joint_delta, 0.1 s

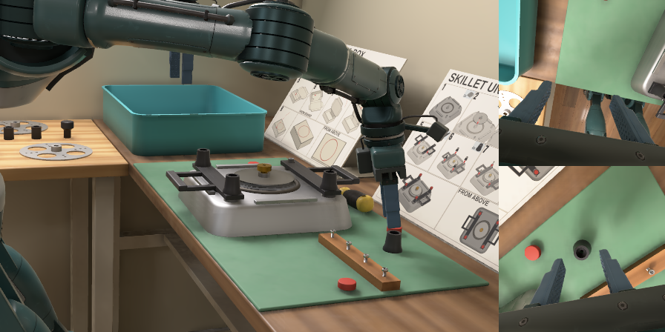R joints 86 33 -104 69 -97 69 -116, 602 -244 867, 18 -8 -98, -41 -91 0, 48. L joints 100 67 -94 116 -84 93 -132, 401 296 1011, 1 -1 -100, 0 -100 1, 80. Torso joints 401. Base. Camera -54 -1245 1241, 36 90 -25, 93 -36 6

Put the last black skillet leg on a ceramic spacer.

R496496497497495497503500 B500500500
